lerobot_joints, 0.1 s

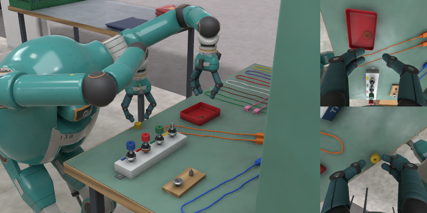R joints 132 9 -71 101 97 -91 -115, 269 173 48, 0 1 -100, -58 -81 -1, 36, tips 0 -27 145, 12 26 146, -12 26 146. L joints 147 104 -101 118 -70 94 43, 427 349 126, 0 0 -100, 100 2 0, 40, tips 0 29 145, 12 -28 146, -12 -28 146. Torso joints 326. Base. Camera 1192 -771 704, -60 68 -42, 75 66 0
{"right_j1.pos": 131.7, "right_j2.pos": 9.4, "right_j3.pos": -71.3, "right_j4.pos": 100.6, "right_j5.pos": 97.1, "right_j6.pos": -91.3, "right_j7.pos": -114.6, "right_grip.pos": 29, "right_thumb_x.pos": 0.0, "right_thumb_y.pos": -27.3, "right_thumb_z.pos": 145.3, "right_index_x.pos": 11.5, "right_index_y.pos": 26.0, "right_index_z.pos": 146.3, "right_middle_x.pos": -11.5, "right_middle_y.pos": 25.9, "right_middle_z.pos": 146.2, "left_j1.pos": 147.2, "left_j2.pos": 104.3, "left_j3.pos": -100.9, "left_j4.pos": 117.9, "left_j5.pos": -69.9, "left_j6.pos": 93.6, "left_j7.pos": 43.1, "left_grip.pos": 32, "left_thumb_x.pos": 0.0, "left_thumb_y.pos": 28.9, "left_thumb_z.pos": 145.1, "left_index_x.pos": 11.5, "left_index_y.pos": -28.0, "left_index_z.pos": 146.4, "left_middle_x.pos": -11.5, "left_middle_y.pos": -28.1, "left_middle_z.pos": 146.3, "t1.pos": 325.8, "forward.pos": 0.0, "left.pos": 0.0, "turn_left.pos": 0.0}

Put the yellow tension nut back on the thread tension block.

{"right_j1.pos": 131.4, "right_j2.pos": 9.3, "right_j3.pos": -71.5, "right_j4.pos": 100.7, "right_j5.pos": 96.8, "right_j6.pos": -91.0, "right_j7.pos": -114.5, "right_grip.pos": 29, "right_thumb_x.pos": 0.0, "right_thumb_y.pos": -26.4, "right_thumb_z.pos": 145.3, "right_index_x.pos": 11.5, "right_index_y.pos": 26.1, "right_index_z.pos": 146.2, "right_middle_x.pos": -11.5, "right_middle_y.pos": 26.0, "right_middle_z.pos": 146.2, "left_j1.pos": 147.2, "left_j2.pos": 104.3, "left_j3.pos": -100.9, "left_j4.pos": 117.9, "left_j5.pos": -69.9, "left_j6.pos": 93.6, "left_j7.pos": 43.1, "left_grip.pos": 32, "left_thumb_x.pos": 0.0, "left_thumb_y.pos": 28.6, "left_thumb_z.pos": 145.0, "left_index_x.pos": 11.5, "left_index_y.pos": -27.3, "left_index_z.pos": 146.3, "left_middle_x.pos": -11.5, "left_middle_y.pos": -27.4, "left_middle_z.pos": 146.2, "t1.pos": 325.8, "forward.pos": -0.2, "left.pos": 0.1, "turn_left.pos": 0.0}
